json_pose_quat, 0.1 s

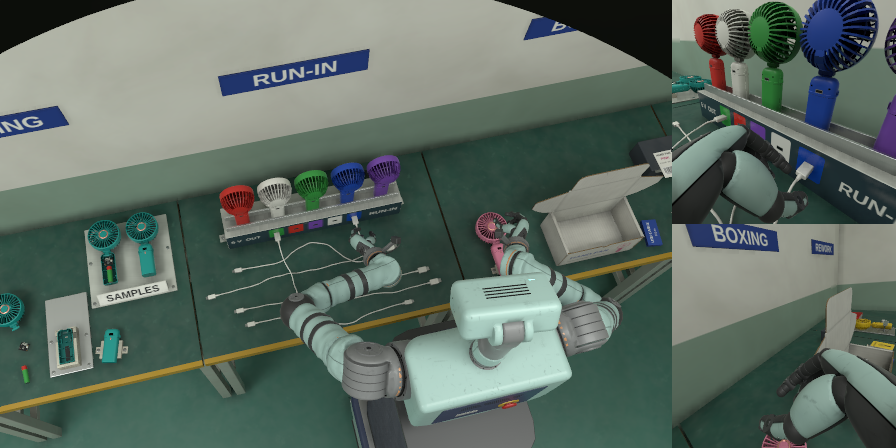R 392 -248 255, 75 25 -62, 31 -95 -1, 14, tips 13 21 105, 13 58 105, 6 37 62. L 500 102 94, 65 -38 -66, -51 -86 -1, 13, tips 12 -21 104, 13 -58 106, 6 -37 62. Base. Camera -228 397 1894, 39 -11 -91, -23 -97 2
{"right": {"position": [0.392, -0.248, 0.255], "rotation": [0.072, -0.888, -0.141, -0.431], "gripper": 0.014, "thumb": [0.013, 0.021, 0.105], "index": [0.013, 0.058, 0.105], "middle": [0.006, 0.037, 0.062]}, "left": {"position": [0.500, 0.102, 0.094], "rotation": [0.107, 0.878, -0.244, 0.398], "gripper": 0.013, "thumb": [0.012, -0.021, 0.104], "index": [0.013, -0.058, 0.106], "middle": [0.006, -0.037, 0.062]}, "base": [0.000, 0.000, 0.000]}

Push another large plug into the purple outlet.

{"right": {"middle": [0.006, 0.037, 0.061]}, "left": {"position": [0.494, 0.099, 0.094], "rotation": [0.126, 0.870, -0.313, 0.360], "thumb": [0.012, -0.020, 0.104]}}
